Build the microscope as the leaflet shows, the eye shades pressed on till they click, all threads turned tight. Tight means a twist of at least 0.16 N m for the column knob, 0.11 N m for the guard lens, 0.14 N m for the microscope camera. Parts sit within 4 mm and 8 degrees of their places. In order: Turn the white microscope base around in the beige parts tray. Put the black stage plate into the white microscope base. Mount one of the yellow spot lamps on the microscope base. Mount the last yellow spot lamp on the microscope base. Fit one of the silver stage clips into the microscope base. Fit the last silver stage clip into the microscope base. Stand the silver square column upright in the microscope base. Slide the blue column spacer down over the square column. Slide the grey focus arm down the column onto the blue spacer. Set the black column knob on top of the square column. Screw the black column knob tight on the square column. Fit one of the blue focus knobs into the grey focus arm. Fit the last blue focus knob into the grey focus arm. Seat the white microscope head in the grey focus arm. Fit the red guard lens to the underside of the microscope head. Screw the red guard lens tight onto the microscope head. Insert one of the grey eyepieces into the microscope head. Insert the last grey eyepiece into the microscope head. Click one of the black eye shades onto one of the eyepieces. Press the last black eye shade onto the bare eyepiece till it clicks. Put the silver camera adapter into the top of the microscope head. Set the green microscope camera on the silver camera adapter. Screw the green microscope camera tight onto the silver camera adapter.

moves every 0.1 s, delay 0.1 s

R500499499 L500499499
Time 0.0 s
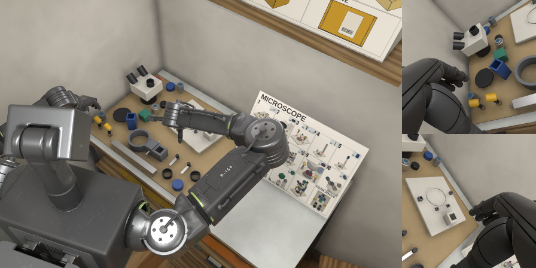C552 R487745450500600500533500595081t513490603i518589604m503590605r489590602l476588586e538679384 L403758476500600500467500405081t513510603i518411604m503410605r489410602l476412586e333734414

hold
Li501500500r500509501l500502501
Lm501500500r500536496l502520506
Li502500500m502500500r502554473l505545497
Lr502545457l506552474
Lr502522461l504534460
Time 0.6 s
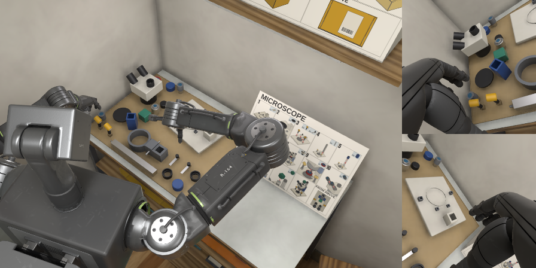C552 R487745450500600500533500595081t513490603i518589604m503590605r489590602l476588586e538679384 L403758476500600500467500405081t513510603i519411604m504410605r489445598l478433591e333734414

Lr501504479l502512467
Ll500501487
Ll501500498
Lr500499497l500499498
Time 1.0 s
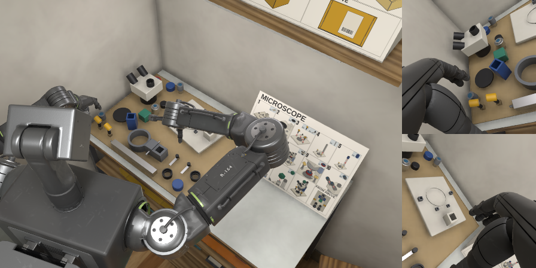C552 R487745450500600500533500595081t513490603i518589604m503590605r489590602l476588586e538679384 L403758476500600500467500405081t513511603i520411604m505410605r492467559l482468552e333734414

Ri501500500r500491501l500498501
Rm501500500r500464495l502480506 Lr500500498
Ri502500500m502500500r502446473l505455497 Lr500500499l500500499
Rr502455456l506448474
Rl504466460
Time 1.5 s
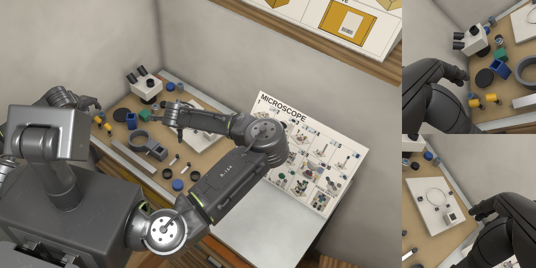C552 R487745450500600500533500595081t513490603i519589604m504590605r489555597l478567591e538679384 L403758476500600500467500405081t513511603i520411604m505410605r492466556l482467550e333734414

Rr501496480l502488467
Rl500499487
Rr500501496l500500496
Rr500501496l500501498 L504502496497501496500e498496501
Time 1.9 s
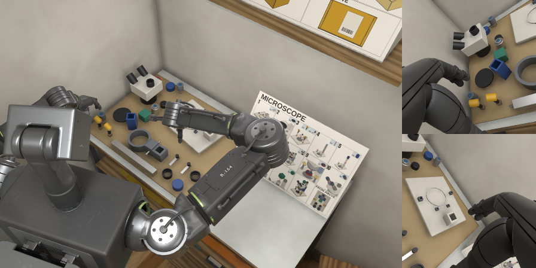C552 R487745450500600500533500595081t513489603i520589604m505590605r492533559l482532552e538679384 L403758476500600500467500405081t513511603i520411604m505410605r492466556l482467550e333734414

Rl500501498 L510506493491504490500e494490502
L516511489484506482500e491486502
L521514486479509476500e495494499
L526516484477510471500e501506496
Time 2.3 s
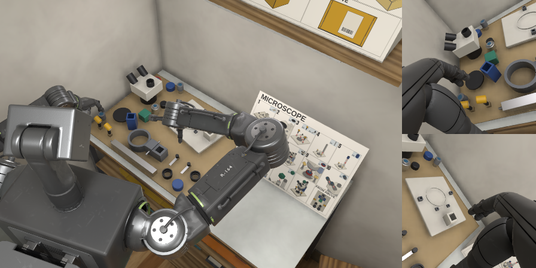C552 R487745450500600500533500595081t513489603i520589604m505590605r492534555l482533550e538679384 L406759474509599491464495407081t513511603i520411604m505410605r492466556l482467550e332731414

L530516483478511468500
L534515483481512466500
L537514484484512464500
L541511485488512463500
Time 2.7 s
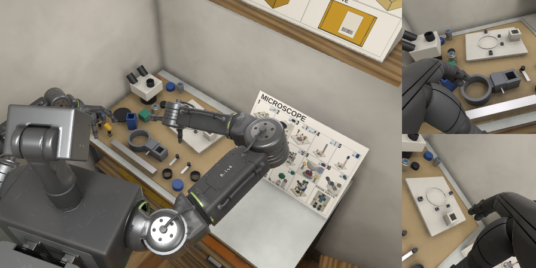C552 R487745450500600500533500595081t513489603i520589604m505590605r492534555l482533550e538679384 L416765467539584463448486415081t513511603i520411604m505410605r492466556l482467550e333735412

L544510485493512462500
L548508486500512463500
L551506488508512464500
L551504490517512468500
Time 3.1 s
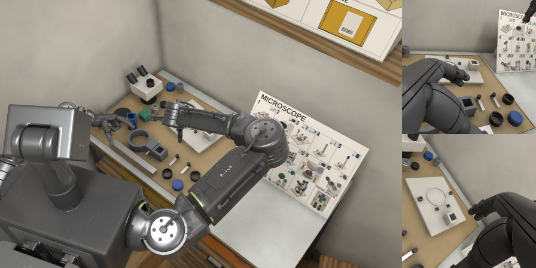C552 R487745450500600500533500595081t513489603i520589604m505590605r492534555l482533550e538679384 L432768462563556447434504425081t513511603i520411604m505410605r492466556l482467550e344748408

L549502492525512473500
L543502495531512481500
L536502498535512490500
L528504500537512498500
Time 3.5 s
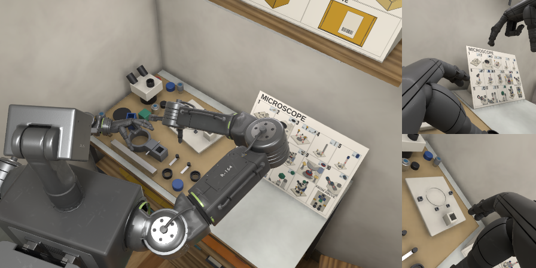C552 R487745450500600500533500595081t513489603i520589604m505590605r492534555l482533550e538679384 L449769459573546449431544442081t513511603i520411604m505410605r492466556l482467550e363759406

L521505501538512504500
L515507501538512509500
L511508502537512513500
L507510501534510516500
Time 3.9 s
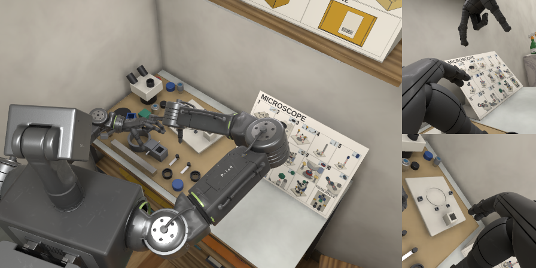C552 R487745450500600500533500595081t513489603i520589604m505590605r492534555l482533550e538679384 L457771460566566463425562476081t513511603i520411604m505410605r492466556l482467550e371758411

L504510501530509517500
L502509501524507515500
L501507501518505512500
L500504500512503508500
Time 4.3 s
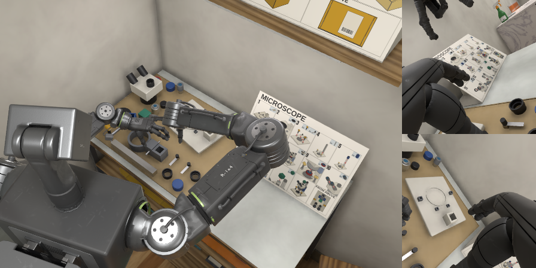C552 R487745450500600500533500595081t513489603i520589604m505590605r492534555l482533550e538679384 L459776462548586485414550507081t513511603i520411604m505410605r492466556l482467550e370754416

hold
hold
hold
hold
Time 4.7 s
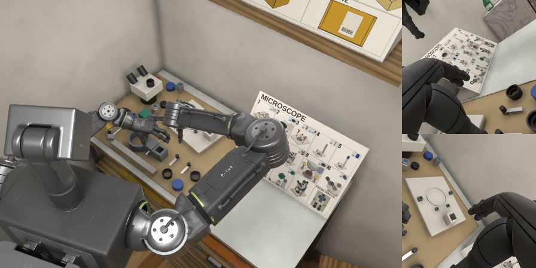C552 R487745450500600500533500595081t513489603i520589604m505590605r492534555l482533550e538679384 L459777462542591494411543514081t513511603i520411604m505410605r492466556l482467550e370753417

hold
hold
L500499498
hold
L499499498
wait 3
B503503496
B509511486
B519522471
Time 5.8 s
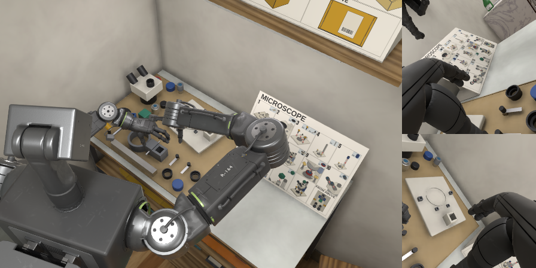C552 R487745450500600500533500594081t513489603i520589604m505590605r492534555l482533550e538679384 L459777462542591494411542515081t513511603i520411604m505410605r492466556l482467550e370753417

R498501502 B528532457
B536539447
B541544440
B543547436
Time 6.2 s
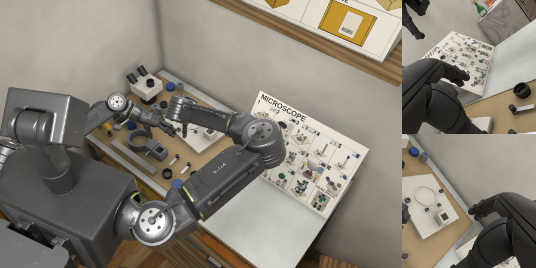C552 R492745456500600500543500590081t513489603i520589604m505590605r492534555l482533550e535679386 L465777471541591489413543524081t513511603i520411604m505410605r492466556l482467550e372753437

B542546436
B539542441
B534537450
B526529461
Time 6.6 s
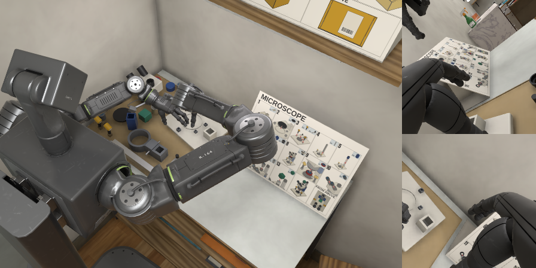C552 R501745466500600500559500581081t513489603i520589604m505590605r492534555l482533550e531679388 L477777486538590481419543540081t513511603i520411604m505410605r492466556l482467550e379753468

B517519474
L500498496
hold
hold
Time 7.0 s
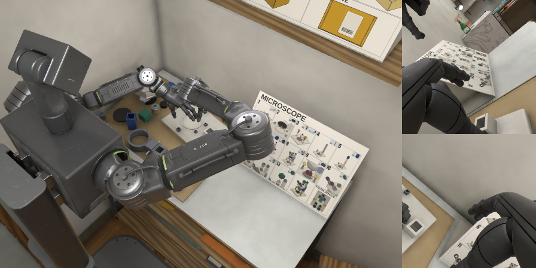C552 R506745470500600499565500576081t513489603i520589604m505590605r492534555l482533550e530679389 L484777492537590478422543546081t513511603i520411604m505410605r492466556l482467550e384754481

hold
hold
hold
R499502501 L499502500
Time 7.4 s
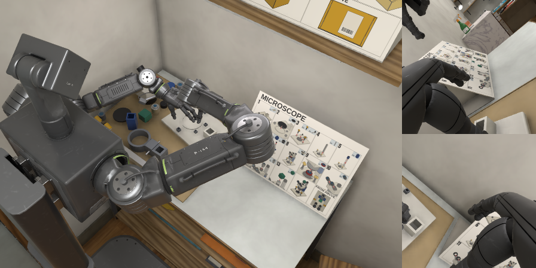C552 R506745469500600500565500576081t513489603i520589604m505590605r492534555l482533550e530679389 L484777490537591479422542546081t513511603i520411604m505410605r492466556l482467550e385753481

R499508498e500509500 L499508498e501509500
R499516497e500518500 L499516498e501517500
R499522498e500524500 L499522499e502523501
R500520500e500522500 L500520500e502521501
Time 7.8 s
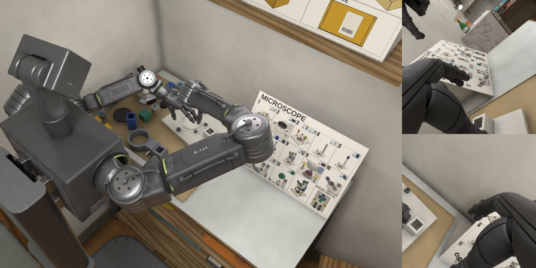C552 R506748469500600500565500576081t513489603i520589604m505590605r492534555l482533550e530682389 L484780490537591479422543546081t513511603i520411604m505410605r492466556l482467550e384756481

R500513500 L500513500e501514501
L499505499e501506500
hold
hold
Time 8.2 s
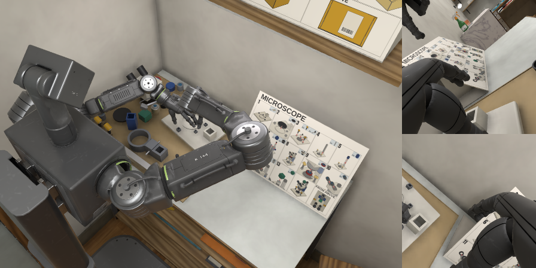C552 R506753469500600500565500576081t513489603i520589604m505590605r492534555l482533550e530687389 L484785491537591479422543546081t513511603i520411604m505410605r492466556l482467550e384762481

hold
hold
R502512509503492499500t500502501i500496501m500498500 L496508508505506507500t500498500i500504501m500502500
R504526518506484498500t500507501i500490501m500493500 L493516515511512514500t500493501i500510501m500507500e516480521
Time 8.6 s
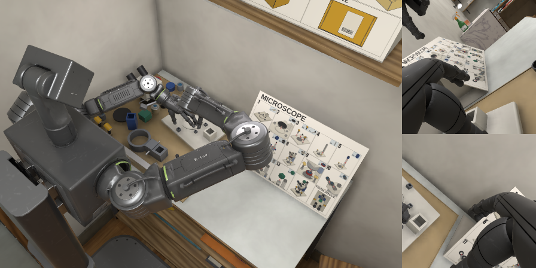C552 R506753469500600500565500576081t513489603i520589604m505590605r492534555l482533550e530687389 L484785490537591479422543546081t513511603i520411604m505410605r492466556l482467550e384762481

R508543526508481498500t500511501i500486501m500488500 L490522521516518520500t500488501i500514501m500512500e522466532
R510554530508484498500t500512501i500488500m500488500 L489524523518520522500t500485501i500512500m500512500e525459533
R509561531505495499500t500510500i500496500m500490500 L489522522516518520500t500487500i500511500m500512500e526461527
R505564531501507500500t500505500i500497500m500495500 L490519519513514516500t500488500i500511500m500512500e524469518
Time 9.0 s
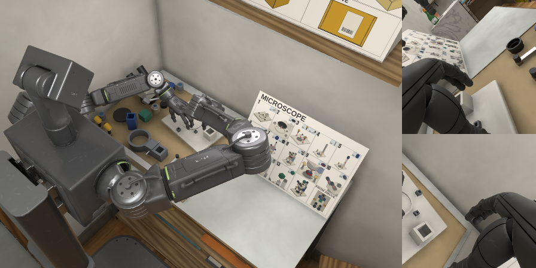C552 R509765477501600507550493586065t513500605i520575606m505579605r492534555l482533550e530696391 L481792496516598489426519564064t513499605i520425606m505421605r492466556l482467550e390753489

R500561531497518501500t500501500i500499500m500499500 L492511512508509510500t500487500i500512500m500512500
R496556532495523502500t500511500i500493500m500495500r500500499l501500499 L495505505504504505500t500489500i500507500m500512500
R494545528494523502500t500502500i500499500m500499500r500500501 Lt500496500i500506500m500505500
R494534522495519502500t500511499i500496500m500494499r500500499e468527535 Lt500497500m500505500
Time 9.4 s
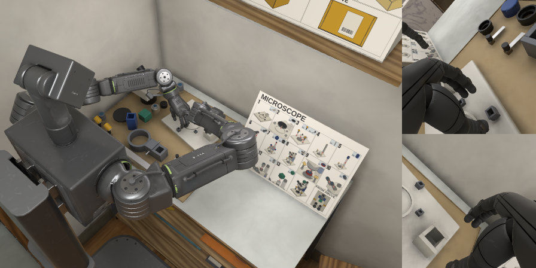C552 R510786488501600505562496579055t513506605i520572606m505574605r492534555l482533550e523710405 L478797502500600499434501575035t513485605i520438606m505436605r492466556l482467550e396745494

R495519512497513501500t500496500i500503500m500501500r500500501e478515523 Lt500496499i500504499m500503499
R497509505 Lt501481495i499510497m500510497r500500498l500500499
R499502500l500500501 Lt500498500i500501500m500501500r499500500l501500500
Lt500503501i500497501r500500501
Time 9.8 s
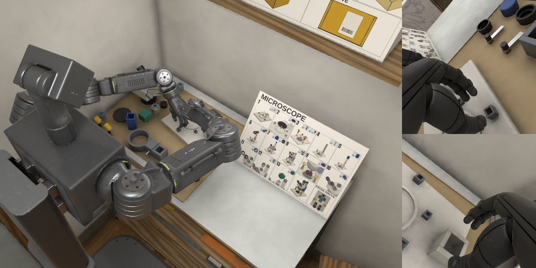C552 R509795494499600500575501567050t513509605i520572606m505572605r492534556l483533550e515717414 L478798502500600500434500575023t513478604i520443605m505442604r492466555l482467550e396745494

L500499499r500500501l500500501
hold
hold
R499499498
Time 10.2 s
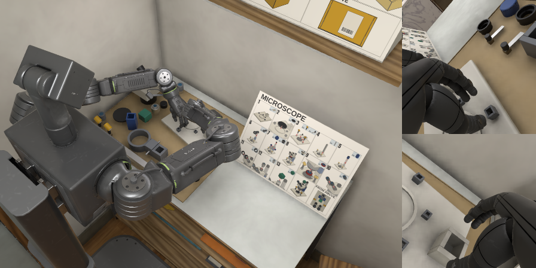C552 R509795494500600500575501566054t513506605i520573606m505573605r492534556l482533550e515717414 L478797502500600500434500575027t513480604i520440605m505441605r492466556l482467550e396745494

hold
hold
hold
R499506499 L499507499e503498500
R499514499 L498514499e503497500
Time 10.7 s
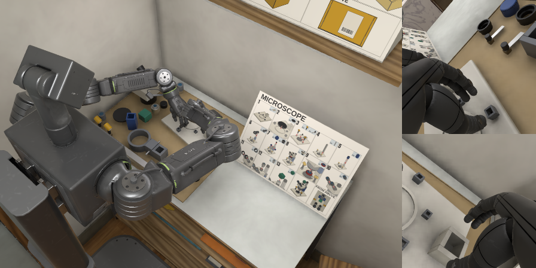C552 R509795494500600500575500566054t513506605i520573606m505573605r492534556l482533550e515717414 L478797502500600500434500575027t513481605i520440605m505441605r492466556l482467550e396745494

R499520498 L498519498501500500500e504499499
R500520499501500499500 L498519499
R500516498 L499516498
R500512499 L499513499
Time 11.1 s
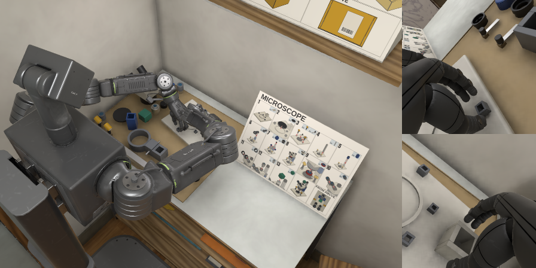C552 R509802494500600500575500566054t513506605i520573606m505573605r492534556l482533550e514720415 L477804502500600500434500575027t513481605i520440605m505441605r492466556l482467550e397745494

R500508499 L499508498
R500506499t500502500i500498500m500497500 L499505498t500496500i500503500m500503500
Rt500504500i500496500m500495500 Lt500494500i500505500m500505500
Rm500495500 Li500506500
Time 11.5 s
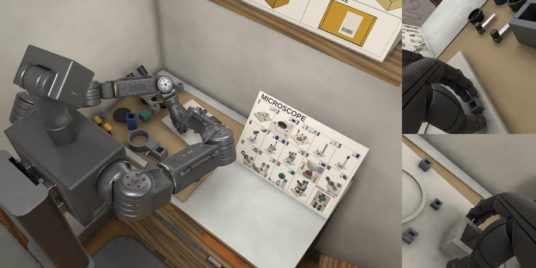C552 R509805494500600500575500566052t513507605i520572606m505571605r492534556l482533550e512723415 L477807502500600500434500575025t513479605i520442606m505442605r492466556l482467550e397746493

Rt500504500i500496500m500495500 L500500499t500495500i500506500m500505500
Rt500504500i500496500m500495500 Lt500496500i500506500m500505500
Ri500495500m500495500 Lt500496500i500506500m500505500
Rt500504500i500495500m500495500 Li500506500m500505500
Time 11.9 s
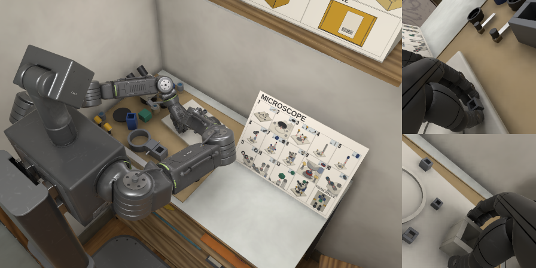C552 R509805494500600500575500566042t513512605i520567606m505565605r492534556l482533550e512723415 L477807502500600500434500575013t513474605i520448606m505448605r492466556l482467550e398746492

Rt500504500i500494500m500499500 L499499499t500493498i500505499m500503499
Rt500504500i500494500 Lt502477491i498511495m499509495r500500498l501500498
Rt500507499i500496499m500496499r500500499 Lt504465481i497517491m499515491
Rt501523494i499489497m500488496r500500498l500500498 Lt505462477i496520490m499517490r500500497
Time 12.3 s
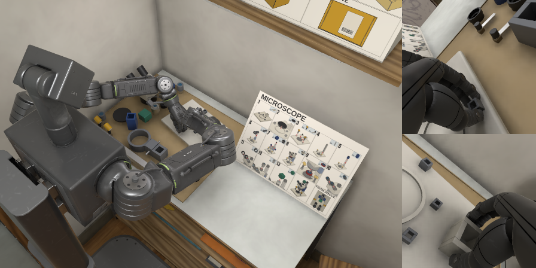C552 R509805494500600500575500566037t513513605i520562606m505564606r492534556l482533550e512723415 L477807502500600500434500575009t513472605i520450606m505450605r492466555l482467549e398746492

Rt503536486i498482494m499482493r500500497 Li495521490m499517491l501500498
R499498498t504540483i498480494m499481492 Lr500500498
R499492499t505541483i498479494m499480493r500500498l501500498 L500496498r500500498l500500498
R500487499t505540483m500479492r500500498 L500494498m499517490r500500498l500500498
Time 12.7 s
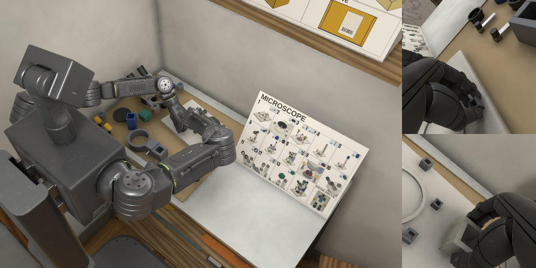C552 R509805494500600500575500566033t512516604i520561605m505562605r492534553l482533548e512723415 L477807502500600500433500575008t514471604i522450606m505451605r492466552l483467547e397746492

R500486499r500500498l501500498
R500488499501499500500r500500498l500500498 L500494498501499499500t504464478r500500498l500500498
R503492499501495500500 L502496493501496499500t504464478i493525487m500499502r500500498
R508489501500490500500r500500498l500500498 L506497489501491500500i493526486m501491507r500500498l500499498
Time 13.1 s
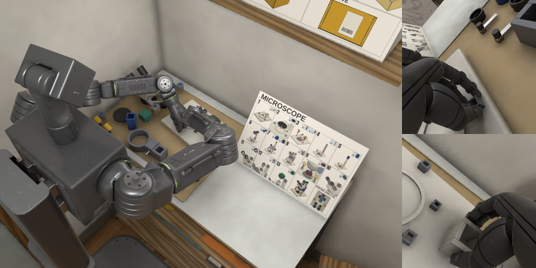C552 R509803494500600500574500567033t513516605i520561605m506561605r492534551l483533546e513722414 L477806502500600500433500574000t514469604i523449606m504467596r492467550l482467545e397746493

R513490502500485500500 L511498484500486500500t504464477m501489508r500499498
R516490504500482500500e508491494 L514498480500482500500
R518493504501479500500t504541482m499481492r500501498l500501499e507491495 L517499476500479500500i495526486m501487509l500499499
R518493506501477500500 L519499474500477500500
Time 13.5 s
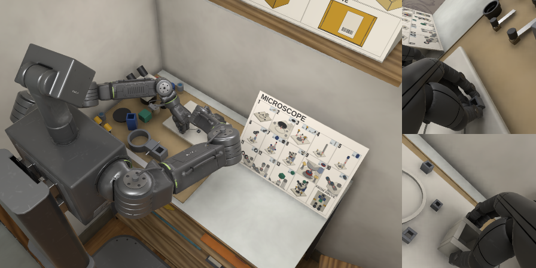C552 R513802495500600500562500578033t514515605i520561605m506561605r492534549l482533545e516721412 L481806499500600501421500561000t514469604i520449606m504466596r492466548l482466543e394747493

R517493507501475501500 L521499476500476500500i495527486m501486510r500499499
R515494509500475501500 L521500477500476499500
R512494512500475501500 L521500480500476499500
R508493515501476500500i498479493r499501499l500501499 L519499484500476499500m500496502r499499500
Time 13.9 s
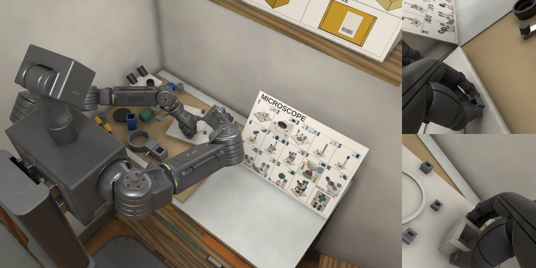C552 R520802498500600499537501593033t513515605i520561606m506561605r492534548l482534544e517719411 L488806492500600501407500537003t514469604i520449606m505459603r492465547l482465543e394750491

R504492516502477500500 L516498487500477500500t504465478m500501499
R501492516502478500500 L514498489500478500500
R499493513501481500500 L512499490500481500500
R497494511501484500500 L510499492500485500500
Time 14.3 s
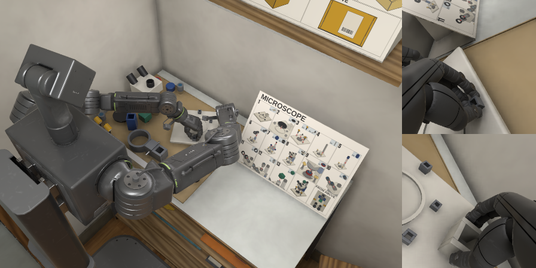C552 R523802504500600500511500599033t513515605i520561605m506561605r491535547l482535543e514722414 L493806489500600500401500510003t513469604i520449606m504459603r491464547l482465543e396752488

R497499506501490501500 L506501493500491500500m500499500
R496504502 L503502494
R496505499500498501500 L501503495
R496502498500499500500 L500503496
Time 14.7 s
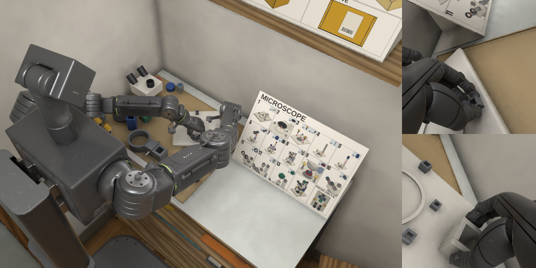C552 R523804506500600501500499600033t513515605i520561605m506561605r491535547l482535543e509728416 L495807488500600500400500499003t513469603i520448606m504458603r491464547l482465543e397754486

R495500497
hold
R496499498
hold
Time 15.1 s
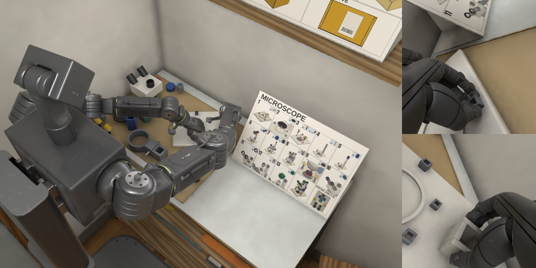C552 R523804506500600501499499600033t513515605i520561605m506561605r491535547l482535543e507730417 L495807488500600500400500499003t513468603i520448606m504458603r491464547l482465543e398755485

Lt504466478i495527486m501499501
R499494498500500500500 L499499499500500500500
hold
hold
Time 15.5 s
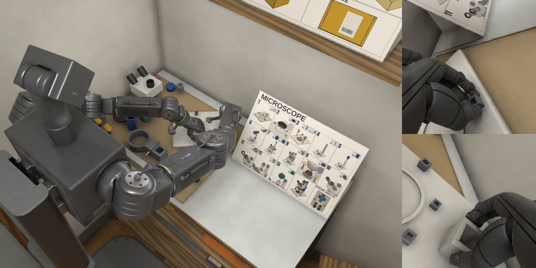C552 R523804506500600501499499600033t513515605i521561605m506561605r491535547l482535543e507730417 L495807488501600500400501498003t514468603i521448606m505458603r491464547l482465543e398755485

Lt503467479
R498494497 L499499498500500500500
hold
Li494529484
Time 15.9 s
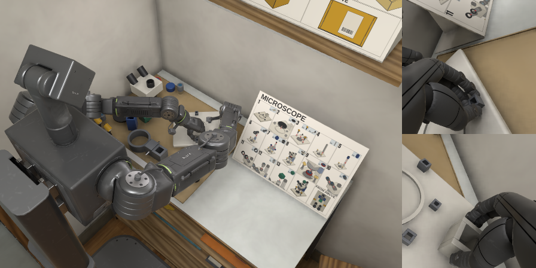C552 R523804506500600501499499600033t513515605i521561605m507561605r491535547l482535543e508730417 L495807488501600500400501498003t514468603i521447606m505457603r491464547l482465543e397755485

Li494530483
R498493497 L499498498500500500500
hold
Rt506541482m498480492r500501500
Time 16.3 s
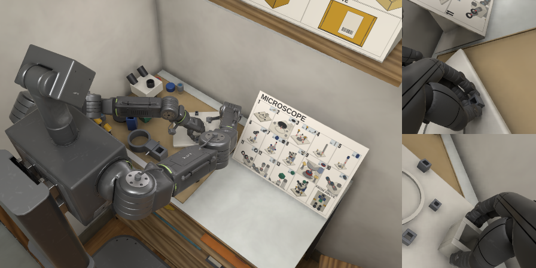C552 R523804506500600501499499600033t513515605i521561605m507561605r491535547l482535543e508729416 L496807488501600499400501497003t514468603i520448606m505458603r491464547l482465543e397755485

hold
hold
R498498498t503525493i498489497m499488496 Lt500480491i497518493
Rt500502500i500499500m500499500 L499499499t500498500i500502500
Rt500499500i500501500m501501500r500499500 Lt500501500i500499500m500499500
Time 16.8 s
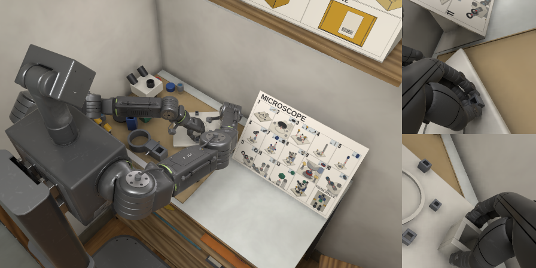C552 R523804506500600501499499600033t513515605i520561605m506561606r491536547l482535543e508729416 L496807488501600499400501497003t514468603i521447606m505457603r491464547l482465543e397755485

Rt500499500i501502500m501502500 Lt500501500i499499500m500498500
Rt500500499i500502500m501502500 Lt500501499i499499499m500497500
Rt500499500i500503500m500503500 Lt500502499i499498499m500496500
Rt500494499i500507500m500507500r500500501l500499502 Lt499508500i499494499m500487501r500501502l500501502
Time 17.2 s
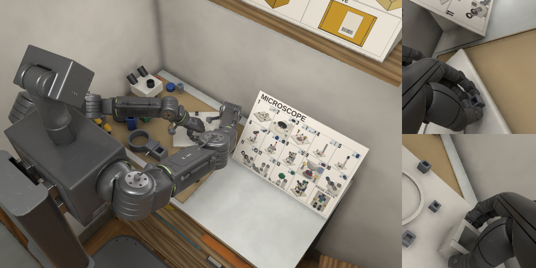C552 R523804506500600501499499600039t513512605i521563605m506563606r491535547l482535543e508729417 L495807488501600499400501497007t514470603i521445606m505456603r491464547l482465543e397755485

Rt500490499i500512500m499511499r500499505l500498504 Lt499510501i499492499m500482502r500501503l500502505
Rt500493500i500508500m499508500l500499503 Li500495499m500482501l500501503
Rt500498500m499504500 Li500501500m500492501r500501505
R498499498i499500500r500500502l501500501 L499499499i500502500m500500501l501500501
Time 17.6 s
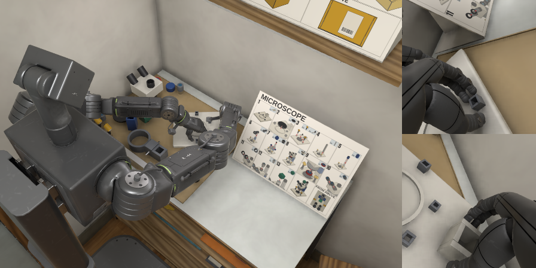C552 R523804506500600501499499600056t513504604i521573606m506572605r492534551l482533546e508730417 L495807487501600499400501498027t513479604i520438605m505440605r491465550l481467546e397755485

Rt500502500r500500502l500500501 Lr500501504
R498494498t500502500 L499494499501501501500i500501500m500503500
R497485498r500500502l500500501 L500484498r500500502l500500501
R498479499500501501500r500500502l500500501 L500474503501501501500l500500501
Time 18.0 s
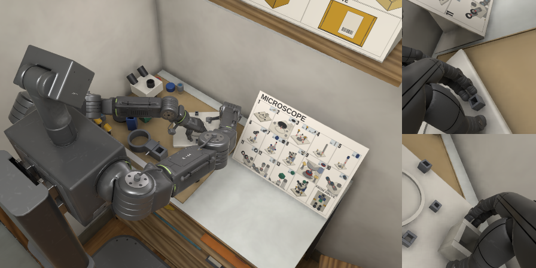C552 R523804506500600501499499600055t513505604i520573606m505573606r492534554l482533547e508729417 L495807487501600500400501498028t513481604i520440605m505439606r491467554l482467547e397755485

R498478498500503502500 L499469514l500500501
R498482498500506503500l500500501 L498472531l500500501
R499487497500509504500l501500501 L499479551l500500501
R499491497500512505500 L501490564
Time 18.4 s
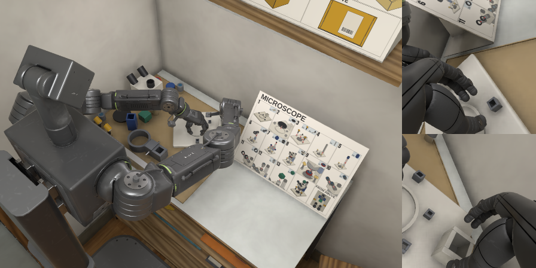C552 R522797506498600501502499600055t513506604i520573606m505573606r492534555l481533548e512724415 L495798492500600501400500499028t513481604i520440605m505440605r491466555l482467548e398751489

R500493496501514506500l501500501 L502499569l501500501
R500493496501514506500 L501504563
R499493496501515506500e504487499 L499505552
R499493495501516506500 L498504536
